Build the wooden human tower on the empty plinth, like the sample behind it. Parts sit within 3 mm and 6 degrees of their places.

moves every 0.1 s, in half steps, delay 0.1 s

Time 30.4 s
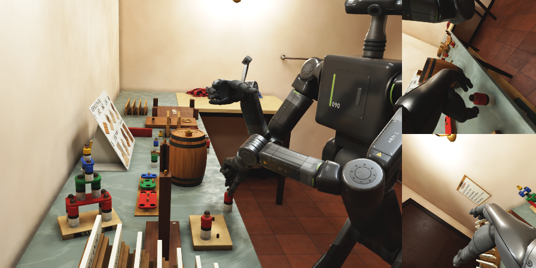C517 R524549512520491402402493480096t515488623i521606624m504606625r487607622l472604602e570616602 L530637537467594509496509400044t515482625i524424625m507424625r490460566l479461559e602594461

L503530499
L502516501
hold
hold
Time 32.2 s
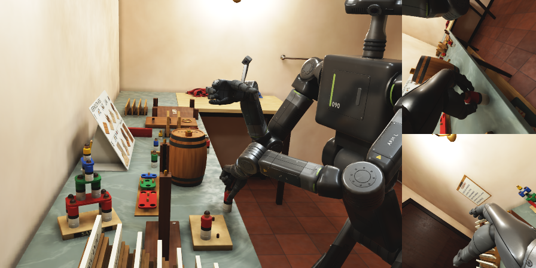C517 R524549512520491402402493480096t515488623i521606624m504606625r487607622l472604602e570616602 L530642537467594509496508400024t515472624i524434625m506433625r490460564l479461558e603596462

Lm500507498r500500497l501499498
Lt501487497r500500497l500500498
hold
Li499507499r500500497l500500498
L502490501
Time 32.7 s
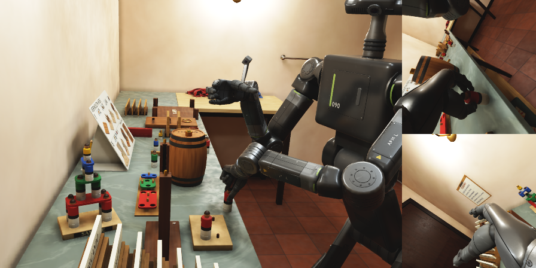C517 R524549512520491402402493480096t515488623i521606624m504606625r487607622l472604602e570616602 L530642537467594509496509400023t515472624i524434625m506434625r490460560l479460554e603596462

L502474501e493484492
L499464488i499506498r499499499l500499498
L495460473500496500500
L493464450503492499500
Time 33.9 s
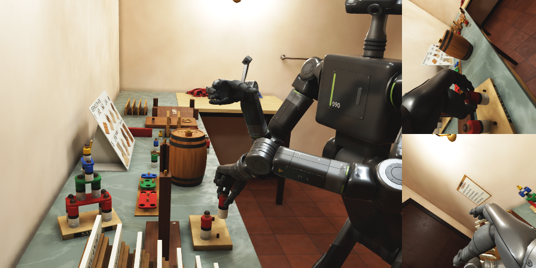C517 R524549511520491402402493480096t515488623i521606624m504606625r487607622l472604602e570616602 L522628498467594502524511404023t515472624i524434625m506434625r490457556l478458550e612587445

L492496443497490501500
L496498467
L499498488
hold
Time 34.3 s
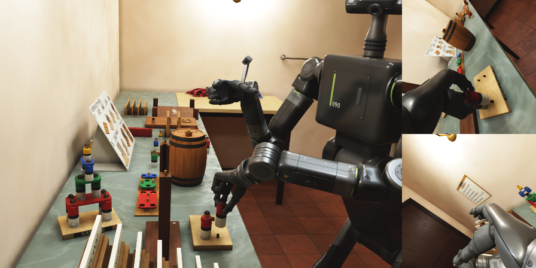C517 R524549511520491402402493480096t515488623i521606624m504606625r487607622l472604602e570616602 L520627487466594500530510405023t515472624i524434625m506434625r490457556l478458550e615586442

hold
hold
hold
L499506502499498497500
L496516503
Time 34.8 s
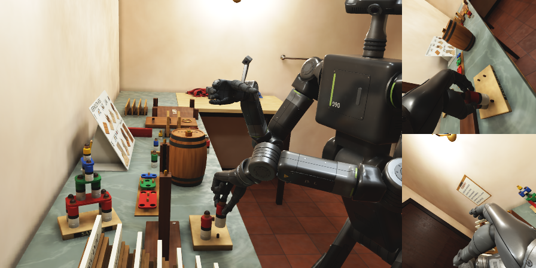C517 R524549511520491402402493480096t515488623i521606624m504606625r487607622l472604602e570616602 L520627487466594499529510405023t515472624i524434625m506434625r490457556l478458550e615586442

L494520504499500497500
L496520503e490500506
L499516502
L500512500500500500500
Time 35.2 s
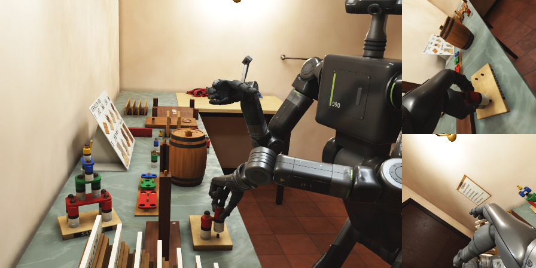C517 R524549511520491402402493480096t515488623i521606624m504606625r487607622l472604602e570616602 L519632487469595499530509405023t515472624i524434625m506434625r490457556l478458550e613586444

L502512501
L502512501
L502512501
L502512501
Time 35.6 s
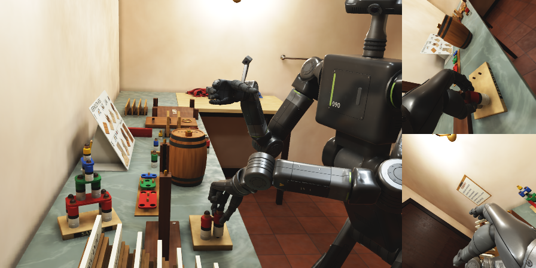C517 R524549511520491402402493480096t515488623i521606624m504606625r487607622l472604602e570616602 L519635487469595499530509405023t515472624i524434625m506434625r490457556l478458550e613587444

hold
hold
hold
Lt500493498i499503499m500503499
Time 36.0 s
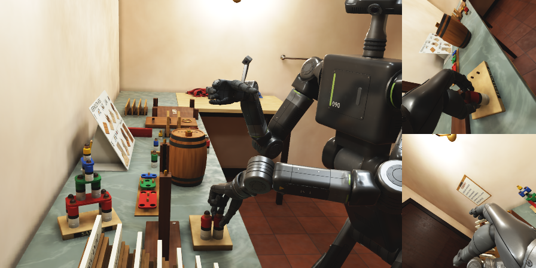C517 R524549511520491402402493480096t515488623i521606624m504606625r487607622l472604602e570616602 L519637487469595499530509405023t515472624i524434625m506434625r490457556l478458550e613588445

L502498501t501500500i500501500m500501500
Lt500501500i500499500m500499500
Lt500501500i500498500m500498500
Lt500501500i500497500m500497500
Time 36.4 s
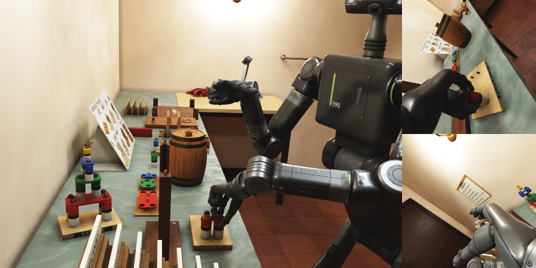C517 R524549511520491402402493480096t515488623i521606624m504606625r487607622l472604602e570616602 L519637487469595499530509405027t515474625i524433625m506433626r490457556l478458550e613588445

Lt500502500i500497500m500497500
Lt500508500i500493500m500493500r500501504l500501503
Lt500507500
Lr500502507l501502506
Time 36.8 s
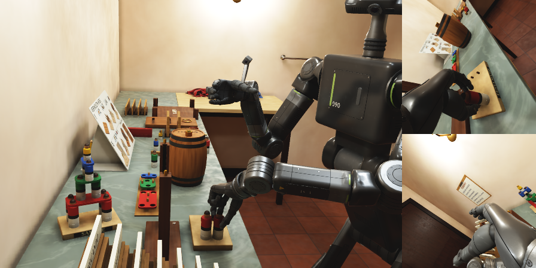C517 R524549511520491402402493480096t515488623i521606624m504606625r487607622l472604602e570616602 L519637487469595499530509405037t515479625i524427625m506427626r490458558l478459552e613588445

Ll500501503
Lr500499503
Lr500500502l500500502
Lr500500502
Lr500501502
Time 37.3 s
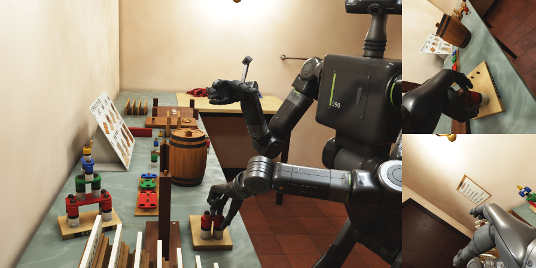C517 R524549511520491402402493480096t515488623i521606624m504606625r487607622l472604602e570616602 L519637487469595499530509405042t515482625i524425625m506424626r490459565l478460558e613588445

Ll501500502
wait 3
Ri501500500r500492501l500499501
Ri502500500m501500500r500462496l502480507
Rm502500500r502438471l505448498
Ri502500500m502500500r503449450l507439471
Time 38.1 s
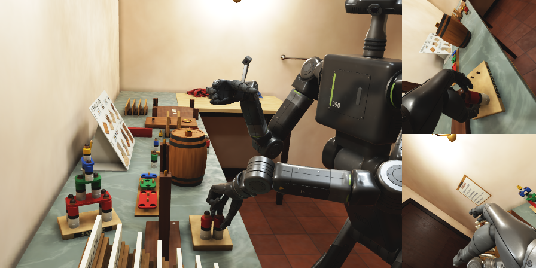C517 R524549511520491402402493480096t515488623i522605624m504606625r487591623l472598605e570616602 L519637487469595499530509405042t515482625i524425625m506424626r490460566l479460559e613588445

Rr503477453l505462452
Rl502489465
Rr500500492l500501484
hold
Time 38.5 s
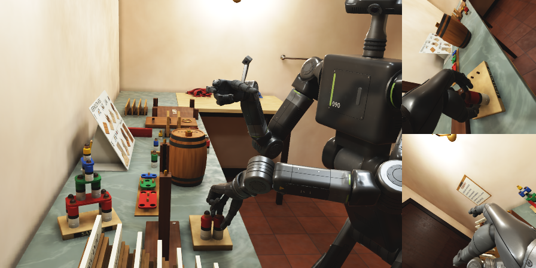C517 R524549511520491402402493480096t515488623i524605624m506606625r490540569l479538565e570616602 L519637487469595499530509405042t515482625i524425625m506424626r490460566l479460559e613588445

R497504514504500502500t500505501i500491501m500494500r500500499l500500497 L501488503
R491512536510498503500t500511501i500486501m500489500 L501474503
R482524560516496503500t500511501i500487500m500488500 L503456499
R474534581520494505500t500512500i500489500m500488500 L506442496
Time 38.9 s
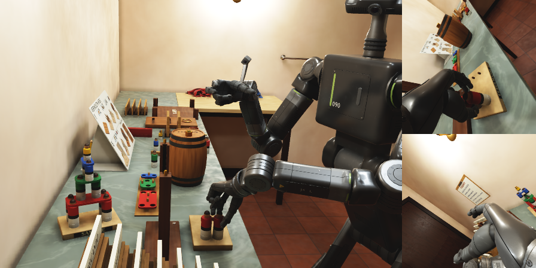C517 R523550514521495402402493480089t515494624i524596626m506600625r490540567l478539560e569615607 L519634487468595499530509405042t515482625i524425625m506424626r490460566l479460559e613587444

R469540591522494509500t500512500i500488500m500488500 L514438480
R467542595522492511500t500512500i500488500m500488500 L531442451500498500500
R466542592522492511500t500512500i500495500m500488500e508460602 L543454425499496502500
R467542591520492510500t500504500i500496500m500495500e513466582 L548466412501496503500
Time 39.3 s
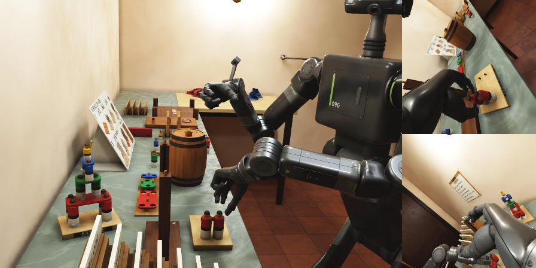C517 R516560534525512404404491474058t515509624i524580625m506584625r490540566l478539560e567608632 L522622482468595498531508405042t515482625i524425625m506424626r490460566l479460559e616582439

R467542591519490511500t500503500m500496500e516470568 L547478405501496503500
R469542591520490514500t500499500i500499500m500499500e516474554 L546482402501496503500
R470540592522492515500t500509499i499496499m500495499r500500499l501500499e515476543 L543484403501496503500
R471540595522492515500t500502500i500499500m500499500l501500500 L543486403499496502500
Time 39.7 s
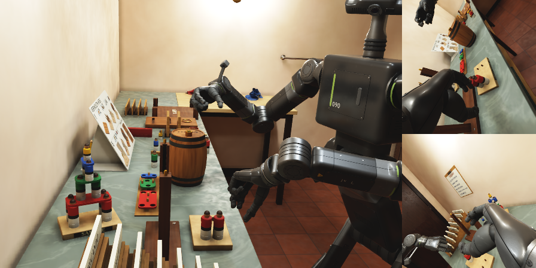C517 R509570554529528409407488466048t515514624i524577625m506577625r490540566l478539560e570601647 L532617462466594498533510406042t515482625i524425625m506424626r490460566l479460559e629579430

R473538596521492517500t500506500i500497500m500497500 L542486405499496502500
R476538595523494518500t500498500i500502500m500501500 L543486408500496500500e540476482
R478536596524496519500 L545486408500496500500
R479534597526496519500i500502500 L544486415
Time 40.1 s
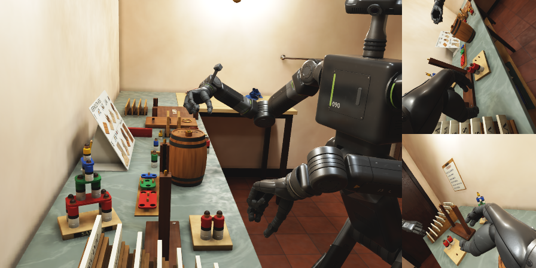C517 R503580575529546416410483459040t515520624i524574625m506575625r490540566l479539559e574597655 L541614441465594497536510407042t515482625i524425625m506424626r490460566l479460559e639575426

R481534598528496520500 L540486428
R481534598528498520500 L529488445
R482534596529500519500 L518494469
R483536599529502519500 L507496486
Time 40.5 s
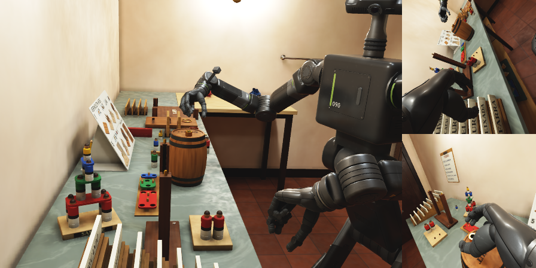C517 R498588596523565428414478453044t515517624i524576625m506576625r490540566l479539559e577592661 L549611425465594497537511408042t515482625i524425625m506424626r490460566l479460559e644571424

R483536599531502519500
R482536596531502519500
R482536596531502518500
R482538596533502519500 L502500501
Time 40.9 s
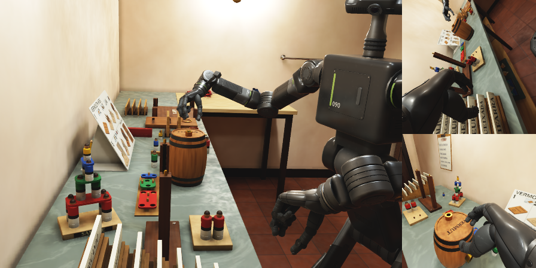C517 R494597618511582444417477450044t515517624i524576625m506576625r490540566l479539559e580588665 L549611423465594496537510408042t515482625i524425625m506424626r490460566l479460559e645571424

R483536594533502519500
R482536591532502516500
R481540593534504517500
R479540592534504517500
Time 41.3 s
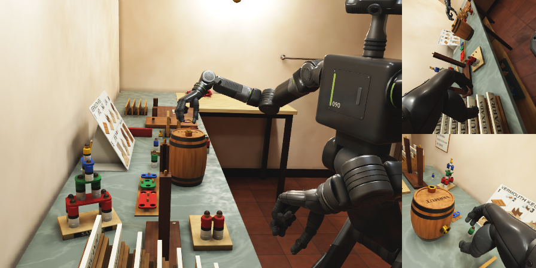C517 R489606640499594465419479446044t515517624i524576625m506576625r490540566l479539559e582586668 L549611423465594496537510408042t515482625i524425625m506424626r490460566l479460559e645571424

R480542590532502516500
R479542592534502517500e503490508
R479544592534502517500
R480542590534502517500
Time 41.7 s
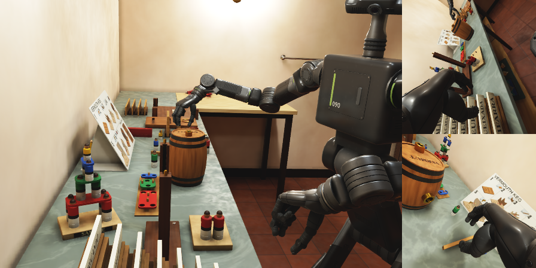C517 R484616661487599489420483443044t515517624i524576625m506576625r490540566l479539559e583584669 L549611423465594496537510408042t515482625i524425625m506424626r490460566l479460559e645571424

R479542588534502517500
R479542583533502514500
R484538570528502511500
R488528552522500511500
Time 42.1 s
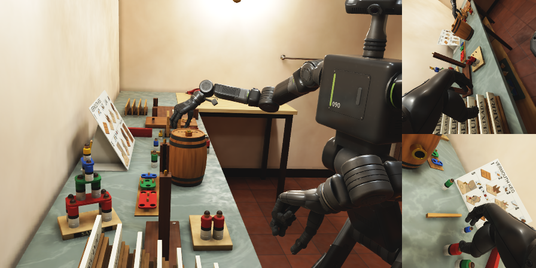C517 R479625682476596513421489440044t515517624i524576625m506576625r490540566l479539559e581584669 L549611423465594496537510408042t515482625i524425625m506424626r490460566l479460559e645571424

R493518532514500507500
hold
hold
hold
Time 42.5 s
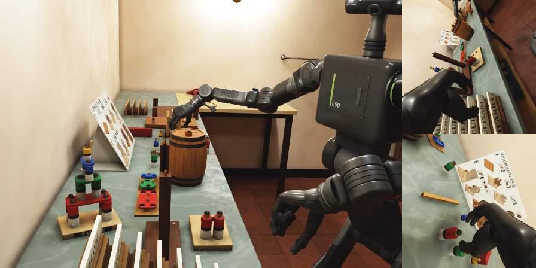C517 R477630690471593524421491439044t515517624i524576625m506576625r490540566l479539559e579585668 L549611423465594496537510408042t515482625i524425625m506424626r490460566l479460559e645571424

hold
hold
R501496498 L501500498
hold
L502500496
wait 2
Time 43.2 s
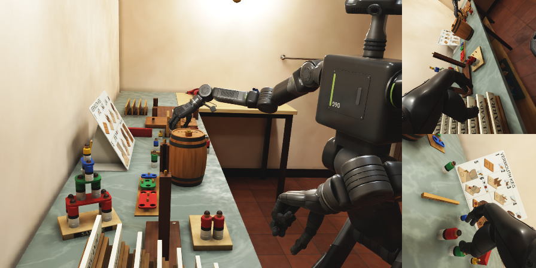C517 R477630690471593524421491439044t515517624i524576625m506576625r490540566l479539559e579585668 L549611423465594496537510408042t515482625i524425625m506424626r490460566l479460559e645571424

R501516498
R500534500
R500540500
R500534500
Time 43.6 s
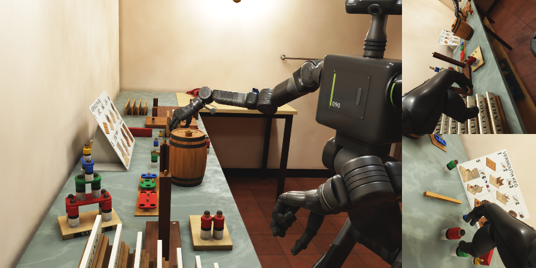C517 R477634690472593524421491439044t515517624i524576625m506576625r490540566l479539559e579586666 L550611423465594496537510408042t515482625i524425625m506424626r490460566l479460559e645571424

R503532499
R500526500
R500516500
hold
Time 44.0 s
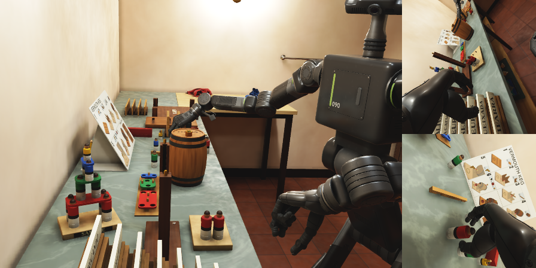C517 R477641690471593524421491439044t515517624i524576625m506576625r490540566l479539559e577588664 L549611423465594496537510408042t515482625i524425625m506424626r490460566l479460559e645571424

hold
hold
Rt500505500i500496500m500496500
hold
Ri500496500m500496500
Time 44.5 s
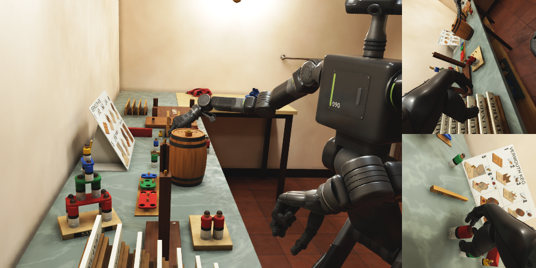C517 R477642690471593524421491439040t515519624i524574625m506574625r490540566l479539559e577589664 L549611423465594496537510408042t515482625i524425625m506424626r490460566l479460559e645571424

Rt500504500i500496500m500496500
Ri500496500m500496500
Rt500503500i500496500m500496500
Rt500503500i500496500m500496500
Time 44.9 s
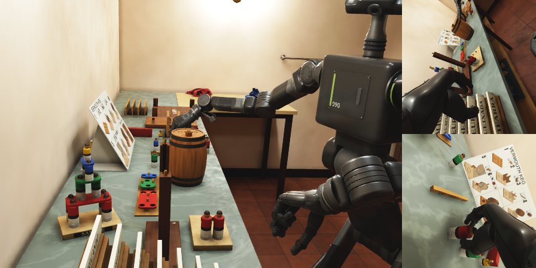C517 R477642690471593524421491439030t515524624i524569625m506569625r490540566l479539559e577589664 L549611423465594496537510408042t515482625i524425625m506424626r490460566l479460559e645571424

Rt500504500i500496500m500496500
Rt500499500i500496500m500496500
Rt500501500i500501500m501500500
Rt500506499i500499499m500499499
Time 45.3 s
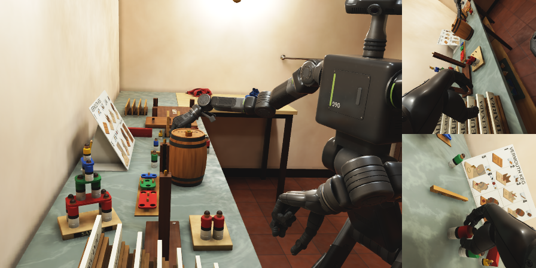C517 R477642690471593524421491439027t515524624i524565625m506565625r490540566l479539559e577589664 L549611423465594496537510408042t515482625i524425625m506424626r490460566l479460559e645571424

Rt501512498i499496499m500497499r500500497l500500498
Rt501514497i499494499m500494498
Rt501512497m500494498r500500497l501500497
Rt501512497i499492498m500493498r500500497
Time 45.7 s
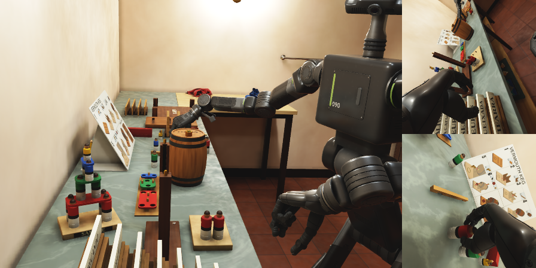C517 R477642690471593524421491439024t515527624i524566625m506566625r490540563l479539557e577589664 L549611423465594496537510408042t515482625i524425625m506424626r490460566l479460559e645571424

Rr500500497l501501497
Ri499493498r500500497
Rt501513497r500500497l500500498
Rl500500498
R503488499r499501498
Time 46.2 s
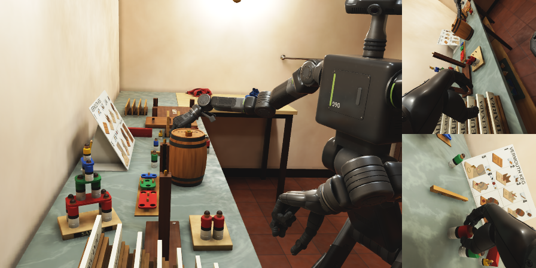C517 R477642690471593524421491439024t515527624i524565625m507565625r491540559l479540554e577589664 L549611423465594496537510408042t515482625i524425625m506424626r490460566l479460559e645571424

R503472499
R508462488500498500500l500501499
R520466472500494500500
R539474452500488500500r500501499l500501499
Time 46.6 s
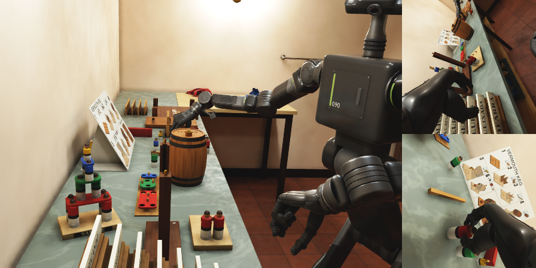C517 R477637689471593524421491439024t515526624i524565625m507565625r490541558l479540552e579588665 L549611423465594496537510408042t515482625i524425625m506424626r490460566l479460559e645571424

R555480429497484501500
R563484417497482501500e573516514
R564484415498480499500r500501499l500501499
R561486412498478499500
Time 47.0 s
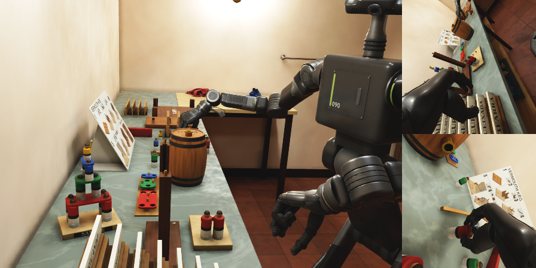C517 R489633673468593519430491429024t515526624i524565625m507565625r490541557l478541551e597591669 L550611423465594496537510408042t515482625i524425625m506424626r490460566l479460559e645571424

R560488409498478499500
R559488411498478499500
R557488410498478499500
R555486411498478499500
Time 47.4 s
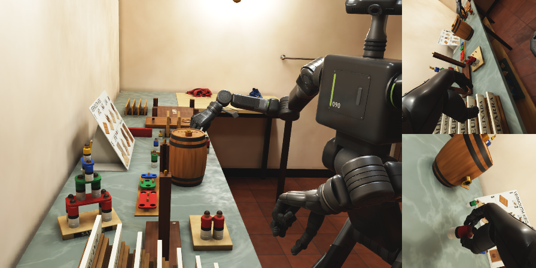C517 R501630656466593514441491420024t515526624i524565625m507565625r490542556l478542551e606593669 L550611423465594496537510408042t515482625i524425625m506424626r490460566l479460559e645571424

R554486408499478497500
R552488407499478497500
R549488408498476499500
R547488405498476499500
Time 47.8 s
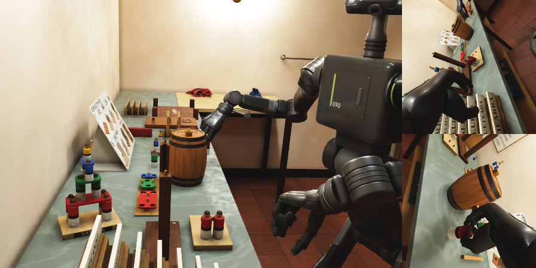C517 R513628636465593509454491412024t515526624i524565625m507565625r490542556l478542551e613595668 L550611423465594496537510408042t515482625i524425625m506424626r490460566l479460559e645571424

R541488402498476499500
R533488400499476502500
R528488398499474502500
R519490398500474500500
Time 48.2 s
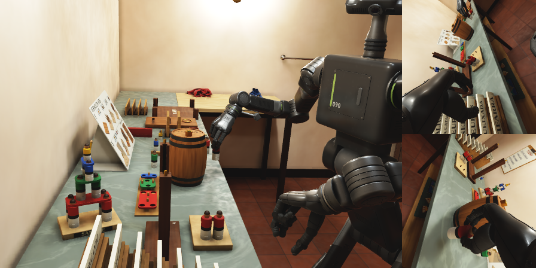C517 R522625615464593502471490405024t515526624i524565625m507565625r490542556l478542551e613595667 L550611423465594496537510408042t515482625i524425625m506424626r490460566l479460559e645571424

R511492396500476500500
R505492395499478502500
R498494394497478501500e423518471
R491496395497480501500e419526456
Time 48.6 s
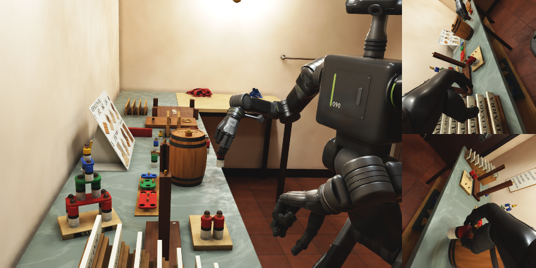C517 R525624592463593496489491401024t515526624i524565625m507565625r490542556l478542551e600596666 L550611423465594496537510408042t515482625i524425625m506424626r490460566l479460559e645571424

R485496395499480502500e419530443
R481498397500482500500e423532431
R479500396500484500500e428534420
R479502396500484500500e433532414
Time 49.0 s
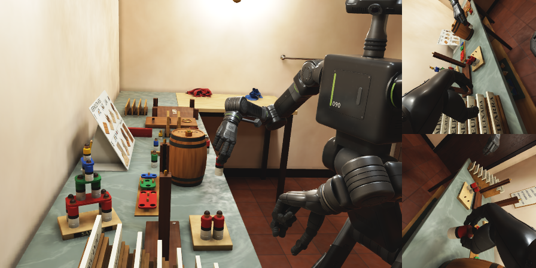C517 R522623569464593491503491400024t515526624i524565625m507565625r490542556l478542551e583602654 L550611423465594496537510408042t515482625i524425625m506424626r490460566l479460559e645571424

R479500398497484501500e439526410
R477500397497486501500
R476502399500486500500
R476502399500486500500
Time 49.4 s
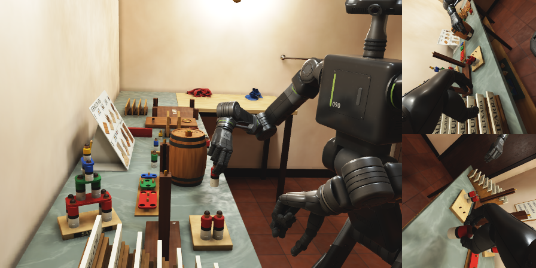C517 R517624546465593486515491401024t515526624i524565625m507565625r490542556l478542551e569608634 L549612423465594496537510408042t515482625i524425625m506424626r490460566l479460559e645571424

R474502398500486500500
R475504401500488500500
R477504411500490500500
R480504423497492501500
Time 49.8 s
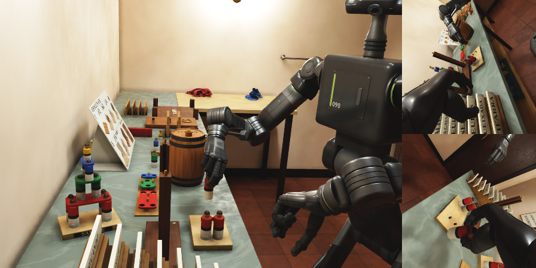C517 R511626523467593484525492403024t515526624i524565625m507565625r490542556l478542551e558607614 L549612422465594496537510408042t515482625i524425625m506424626r490460566l479460559e645571424

R485504444497494501500t502513497i500494499r500501500
R492502467499496502500
hold
R499498502
